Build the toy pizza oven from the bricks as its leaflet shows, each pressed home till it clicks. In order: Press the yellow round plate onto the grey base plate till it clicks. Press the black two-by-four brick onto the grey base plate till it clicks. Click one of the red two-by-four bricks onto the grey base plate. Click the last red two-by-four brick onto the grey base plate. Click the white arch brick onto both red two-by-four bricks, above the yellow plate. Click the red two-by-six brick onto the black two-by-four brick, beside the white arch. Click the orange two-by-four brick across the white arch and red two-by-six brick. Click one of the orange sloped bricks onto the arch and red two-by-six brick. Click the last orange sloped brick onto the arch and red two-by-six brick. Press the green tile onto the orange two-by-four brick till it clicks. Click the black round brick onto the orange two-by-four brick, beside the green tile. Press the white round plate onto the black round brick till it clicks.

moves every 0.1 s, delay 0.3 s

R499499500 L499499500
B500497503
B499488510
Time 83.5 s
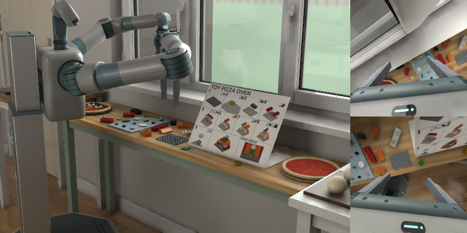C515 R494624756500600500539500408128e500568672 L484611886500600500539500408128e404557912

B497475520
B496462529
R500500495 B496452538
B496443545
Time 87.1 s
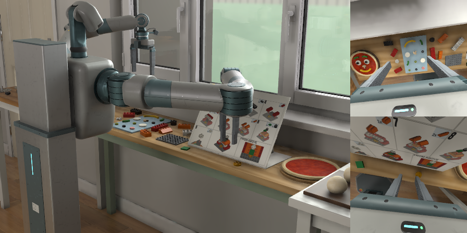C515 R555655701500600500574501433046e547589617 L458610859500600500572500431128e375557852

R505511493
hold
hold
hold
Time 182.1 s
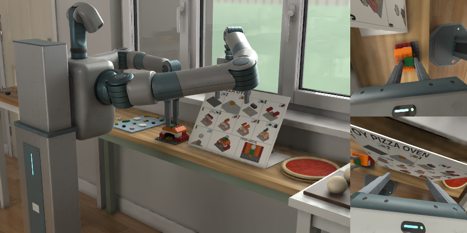C515 R559617729500600500580500440128e556573648 L496657774500600500434500425039e435587833

L498504501
L499509501
L499512500
L499513500
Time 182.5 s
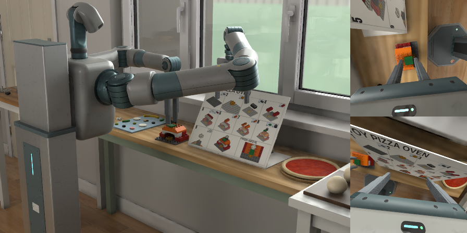C515 R559617729500600500580500440128e556573648 L496653774500600500434500425039e434585833

L499512499
L499512500
hold
hold
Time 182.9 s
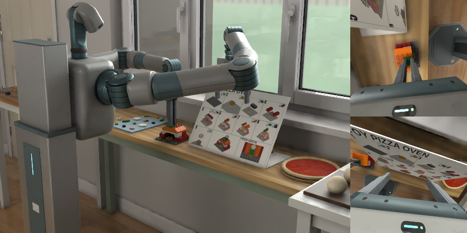C515 R559617729500600500580500440128e556573648 L496656774500600500434500425013e434587833

hold
L499495500e501495499
L499481503500502500500e499487500
L499474517500508500500e491484506
L499473535500517499500e480486514
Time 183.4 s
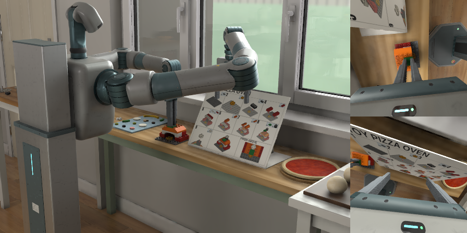C515 R558617729500600500580500440128e556573648 L496657774500600500434500425013e435587833

L499484551500528500500
L500495559500537500526
L501503562500543500500
L501508562500545499500
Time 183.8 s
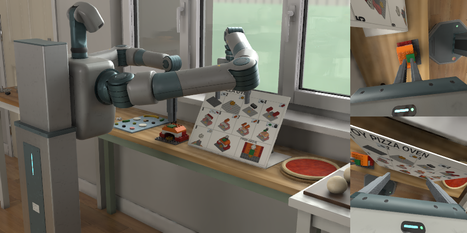C515 R559617729500600500580500440128e556573648 L496651778500600500429500430013e432583835

L501510563501546499500
L500511562501547499500
L500512562501547499500e481508511
L501513562501547500500
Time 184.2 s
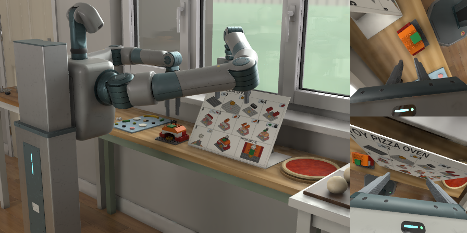C515 R559617729500600500580500440128e556573648 L497651797500600499406500466039e423585841

L501516561501546500500
L501518558501545500500
L500521549500540499500
L499521536500533499500
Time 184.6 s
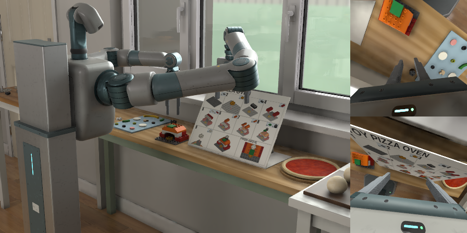C515 R559617729500600500580500440128e556574648 L497655817500600499401500517039e417588845

L499516521501521499500
L499509510501511499500
hold
hold
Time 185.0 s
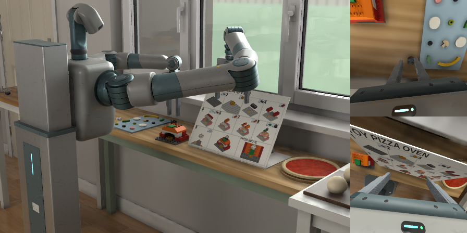C515 R559617729500600500580500440128e556574648 L498661834500600499419500559039e414593847

hold
hold
L499509499
L499519499e504510498
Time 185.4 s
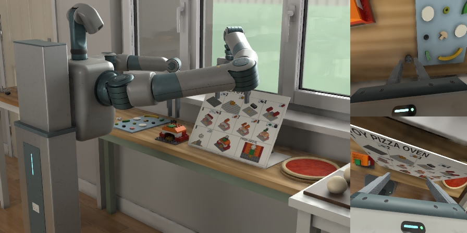C515 R559617729500600500580500440128e556574648 L498664837500600500425500566039e413594847

L499525499e503512498
L499522500500500500500
L499515500
hold
L499503499
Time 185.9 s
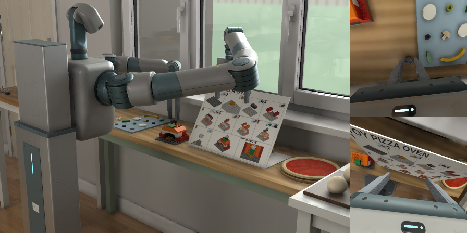C515 R559617729500600500580500440128e556573648 L498668837500600500425500566039e413596847

hold
L498500500500500500480
hold
hold
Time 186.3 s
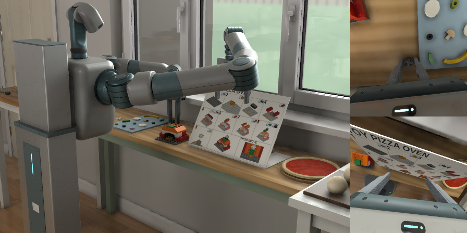C515 R559617729500600500580500440128e556573647 L498672837500600500425500566039e413598846

L499499500
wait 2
L499487499
L499476496
L500466482500499500500
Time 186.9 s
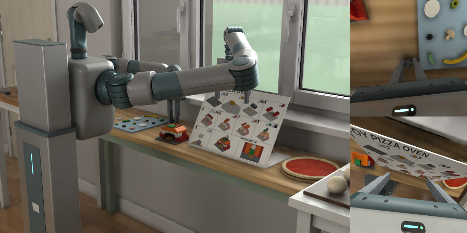C515 R559617729500600500580500440128e556573647 L498672837500600500425500566030e413598846

L501464464500497500500
L502466448500494500500
L503471440500492500500e519484490
L502476437500491500500e522485488
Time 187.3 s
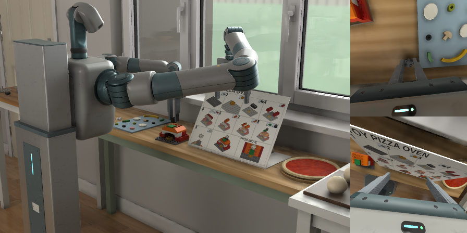C515 R559617729500600500580500440128e556573647 L498667835500600500425500566030e413595847

L502479435499491500500e524486486
L502482434499491500500
L503483434499491500500
L503486433499491500500
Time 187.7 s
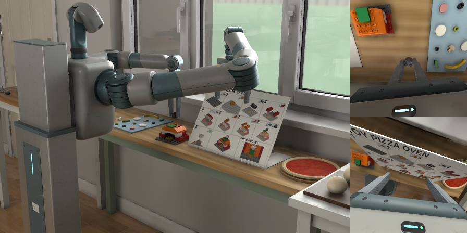C515 R559617729500600500580500440128e556573647 L499657818500600501420500560030e418590844

L503489435499491500500
L502497444500492500500
L501504457500494500500
L500507474
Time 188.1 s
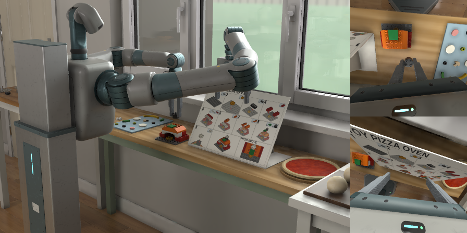C515 R559617729500600500580500440128e556574648 L501652797500600500414500552030e426586839

L499505487499498500500
hold
hold
hold
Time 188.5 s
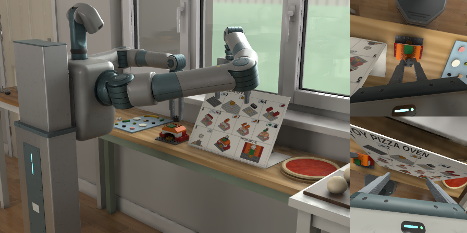C515 R559617729500600500580500440128e556573648 L502652781500600501411500545030e434586833

hold
L498502501
L498504501
L498506501500499500500
L498505500
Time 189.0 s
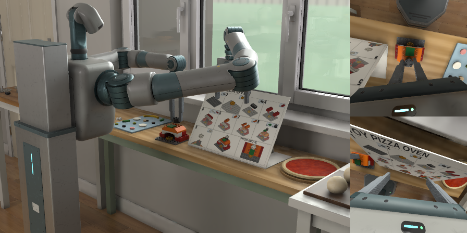C515 R559617729500600500580500440128e556573648 L501653780500600500410500544030e435587833

L498505499
L498504499
L498505499
L498506499
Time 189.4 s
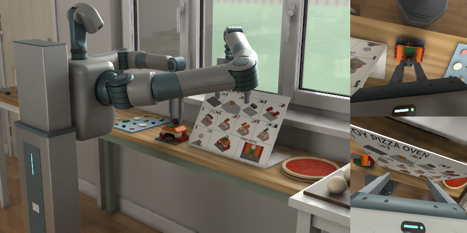C515 R559617729500600500580500440128e556573648 L501655780500600500410500544030e434588833

L498507500
L498509500
L498510500
L499507500
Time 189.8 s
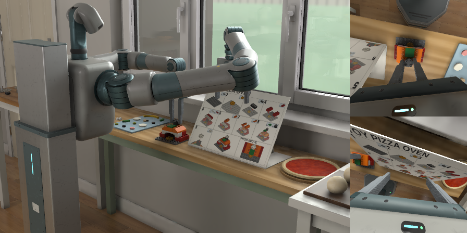C515 R559617729500600500580500440128e556573648 L501656780500600500410500543030e434588833

L498504500
L498501500
L498500500
hold
hold
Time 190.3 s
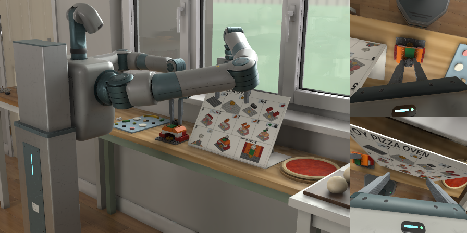C515 R559617729500600500580500440128e556574648 L501656780500600500410501543030e434589833

L498500500500500500510
L499500500500500500508
hold
hold
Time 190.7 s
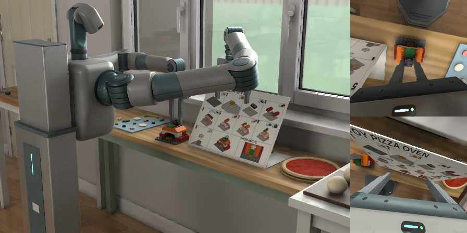C515 R559617729500600500580500440128e556574648 L501656780500600500410500543030e434589833

L499496499
L498486500e502490498
L497473501e500482499
L490459509500498500500e490474506
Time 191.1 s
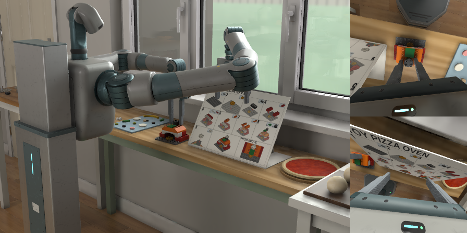C515 R559617729500600500580500440128e556573648 L501657780500600500410500543038e434589833

L481453518500495500500
L468460532500490500500
L459474542500487500507
L452491548500485500500
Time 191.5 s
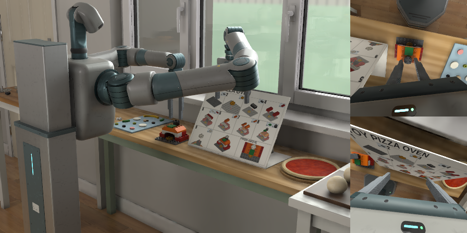C515 R559617729500600500580500440128e556573648 L500648781500600500410500543038e434585833

L451502551500485500500e442502532
L450509550500484501500
L451512550500484501500
L450514550500484501500
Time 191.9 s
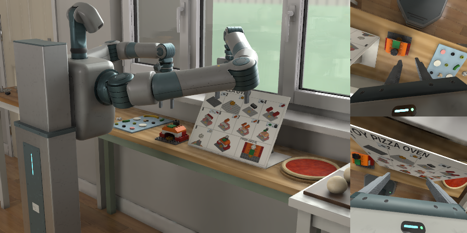C515 R559617729500600500580500440128e556573648 L488640794501600500405501530045e420579842

L450515551500484500500
L450516551500484500500
L450516551500484500500e437511513
L451515550500485501500
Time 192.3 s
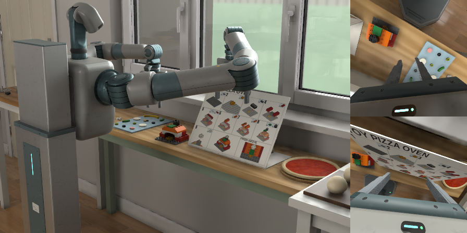C515 R559617729500600500580500440128e556573647 L472644811501600500401501512045e401581851

L451515550500485501500
L451515550500485501500
L451515550500484500500
L451515550501484500500
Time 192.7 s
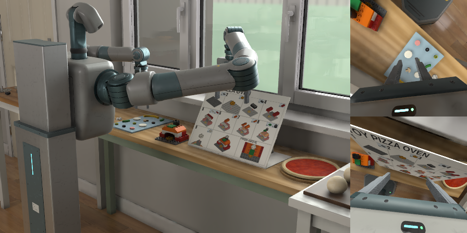C515 R559617729500600500580500440128e556573647 L457649827501600500400501495045e379585857

L451516550501484500500e445509496
L451520549501484501500e449508495
L453522547500485501500e454507493
L461525539500487500500
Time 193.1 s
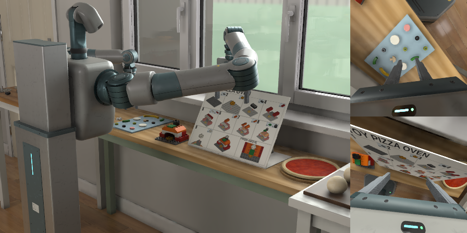C515 R559617729500600500580500440128e556573647 L441655843501600499403501477045e359589857

L471524529500489500500
L483517517501493500500
hold
hold
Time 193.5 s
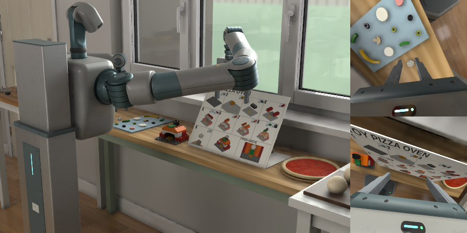C515 R558617729500600500580500440128e556573647 L427662858500600499408500462045e343592855

hold
hold
hold
hold
L500499498
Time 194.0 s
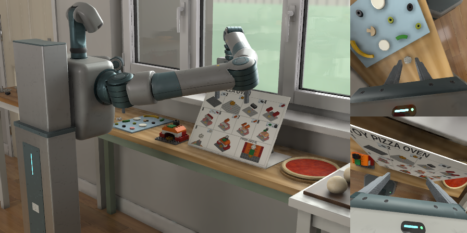C515 R559617729500600500580500440128e556573648 L424665861500600500409500458045e339594854

hold
hold
L500499499
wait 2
L501502502
L501506505500501500500
L501513505
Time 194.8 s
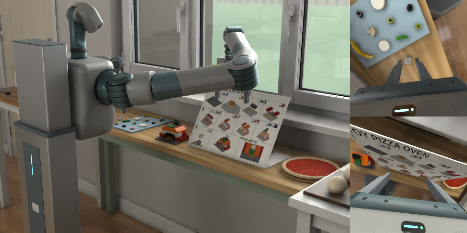C515 R558617729500600500580500440128e556573648 L425665861500600500409500458045e340594854

L501518503
L500519501
L500517500
L499511499
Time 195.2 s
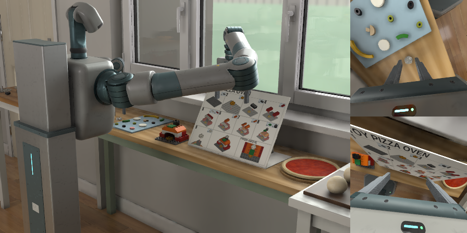C515 R559617729500600500580500440128e556573648 L425668862500600500409500458045e340594854

L500506499
hold
hold
hold
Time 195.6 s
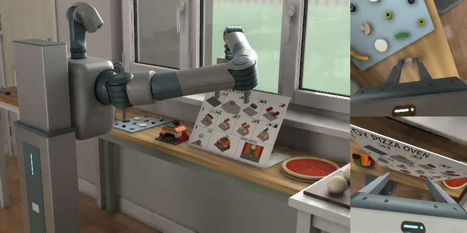C515 R558617729500600500580500440128e556573648 L425673862500600500409500459045e341597854

L499499500500500500473
hold
hold
hold
hold
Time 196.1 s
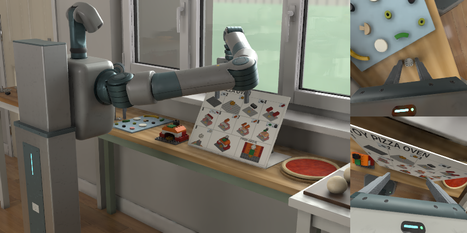C515 R559617729500600500580500440128e556573648 L425674862500600500409500459038e341597854

hold
L500487498
L503475495
L515465483500499500500
L529465468500497500500e530485507
L541470455500495500500
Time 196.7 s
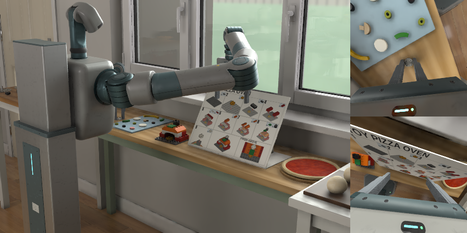C515 R559617729500600500580500440128e556573648 L425673862500600500409500459030e341597854

L547476449500493500500
L549481446499492500500
L549484445499492500500
L549486445499492500500e565493501
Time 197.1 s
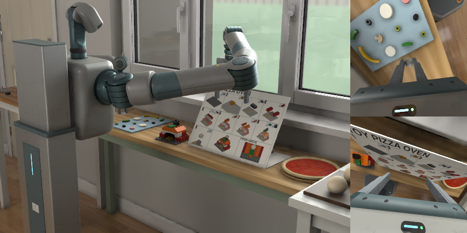C515 R558617729500600500580500440128e556573648 L432663855500600500410500456030e347593856

L549487445500492500500e567490498
L550487445500492500500
L549487445500491500500
L549487445499491499500
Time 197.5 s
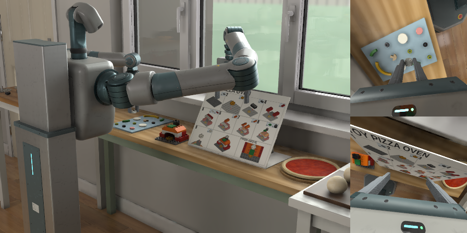C515 R559617729500600500580500440128e556573648 L448657837500600500414500448030e366591858

L549487445500491499500
L550486445500492499500
L550486445500492499500e568490476
L549487445500492499500e565489473
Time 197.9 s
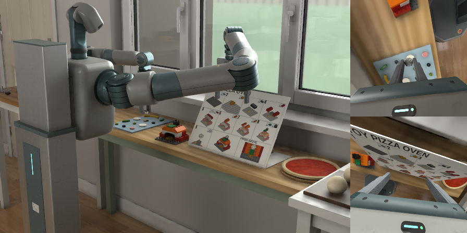C515 R559617729500600500580500440128e556573648 L464654820499600500420499440030e388587855

L549488446499492499500e565490468
L549491445499492500500e563492465
L548494447500492500500e561496462
L541501454500493499500e551502466
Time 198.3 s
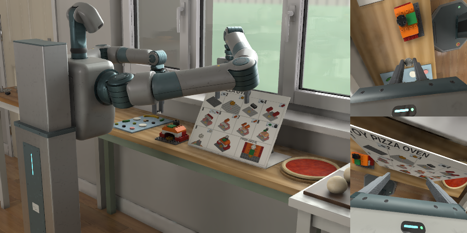C515 R559617729500600500580500440128e556573648 L481649802500600500426500433030e410584848

L531508465500494499500e538507473
L518508479e522508484
L508505490e509504493
hold
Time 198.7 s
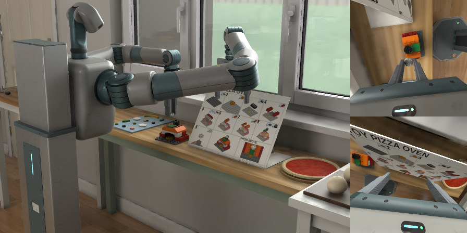C515 R559617729500600500580500440128e556573648 L497647785499600500432499427030e429582837

hold
hold
hold
hold
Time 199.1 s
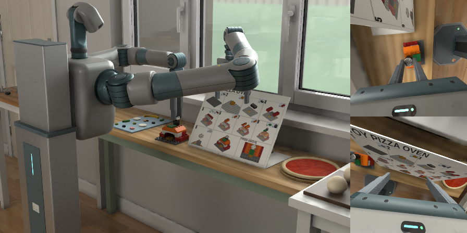C515 R559617729500600500580500440128e556573648 L501650780500600500434500425030e434583833

hold
L498499501
hold
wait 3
L499501500
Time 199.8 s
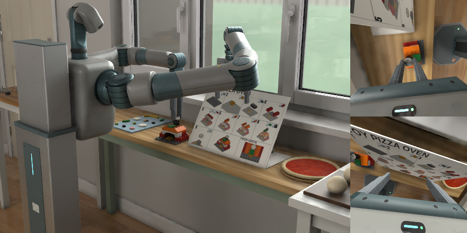C515 R559617729500600500580500440128e556573648 L501650780500600500434500425030e434583833

L499502499
L499504499
L499504499
L498505500
L498505500
L498506500
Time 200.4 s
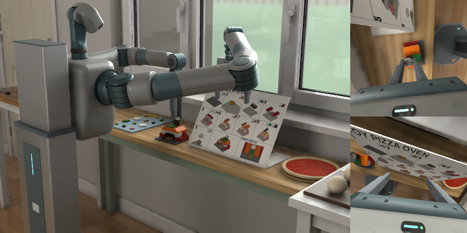C515 R559617729500600500580500440128e556573648 L501650780500600500434500425030e434584833

L499506500
L499508500
L499510500
hold
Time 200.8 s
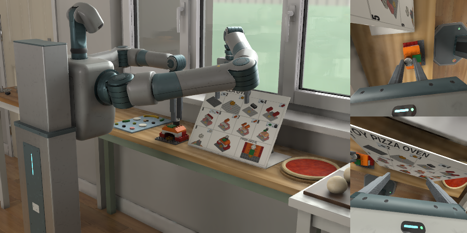C515 R559617729500600500580500440128e556573648 L501652780500600500434500425030e434585833

hold
L498504500
L498501500
L498500500
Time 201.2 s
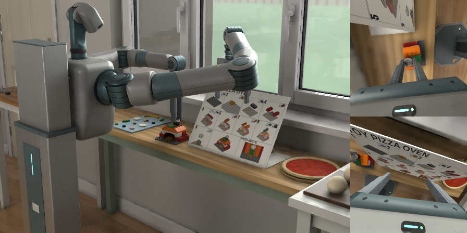C515 R559617729500600500580500440128e556573648 L501653780500600500434500425030e435585833

hold
hold
L498500500500500500510
L498500500500500500508
L499497500
